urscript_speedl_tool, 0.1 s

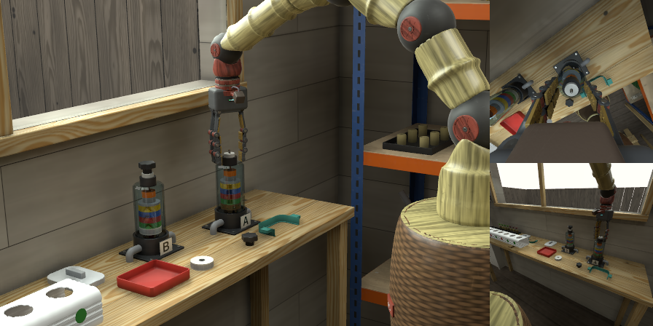R -51 498 2013, 0 100 0, 91 0 41, 57. Base. Camera 695, -1 25 97, 100 2 0

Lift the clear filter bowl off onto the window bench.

speedl(in_tool([0.000, 0.000, 0.000, 0.00, 0.00, 0.00]), a=5)
rq_move(200)
set_base([0.000, 0.000, 0.00])
